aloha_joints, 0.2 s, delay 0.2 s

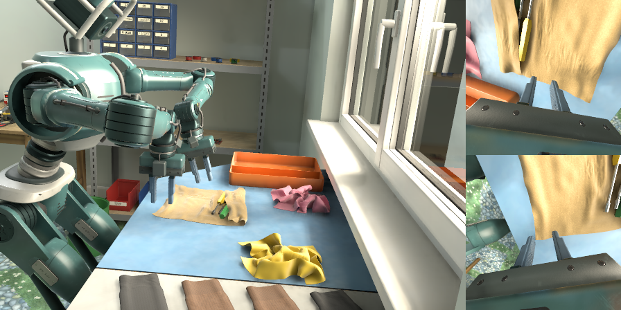R joints 94 40 -105 135 83 -78 5, 296 -116 787, 1 1 -100, 100 0 1, 35. L joints 90 32 -102 126 66 -82 4, 380 78 787, 29 0 -96, -96 6 -29, 28. Torso joints 267. Base. Camera 541 -1229 1242, -6 96 -28, 100 7 6
[1.574, 0.552, -1.780, 2.194, 1.153, -1.427, 0.073, 0.25, 1.639, 0.698, -1.831, 2.349, 1.447, -1.369, 0.089, 0.32, 0.267, 0.000, 0.000, 0.000]

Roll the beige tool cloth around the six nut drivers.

[1.573, 0.564, -1.752, 2.218, 1.324, -1.440, 0.073, 0.29, 1.636, 0.698, -1.834, 2.349, 1.442, -1.368, 0.090, 0.32, 0.269, 0.000, 0.000, 0.000]
